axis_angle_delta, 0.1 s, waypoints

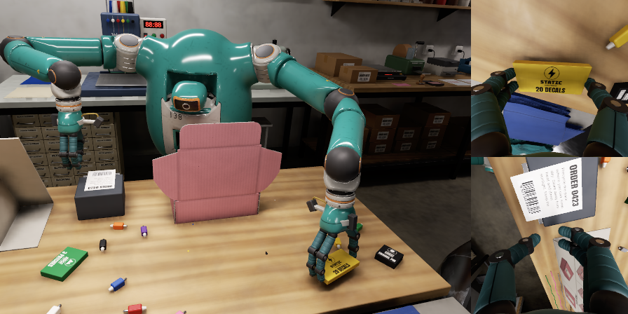R 393 -265 131, 3 -1 -100, 98 20 3, 28, tips 0 -23 146, 12 22 147, -12 22 147. L 586 425 37, 13 9 -99, -64 76 -2, 105, tips 0 64 146, 12 -58 146, -12 -58 147. Base. Camera 1196 227 564, -90 -6 -43, -9 99 5

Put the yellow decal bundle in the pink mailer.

right position: 3.0 1.2 -0.4; rotation: -0.12 -0.12 0.98 8.1; gripper: 3.5; thumb: 0.0 -0.3 0.0; index: 0.0 0.3 0.0; middle: 0.0 0.3 0.0
left position: -0.8 -0.6 4.8; rotation: 0.05 -0.60 -0.80 0.1; gripper: 9.1; thumb: 0.0 -1.1 0.2; index: 0.0 1.0 0.2; middle: 0.0 0.7 0.1
base: -0.1 0.0 0.0
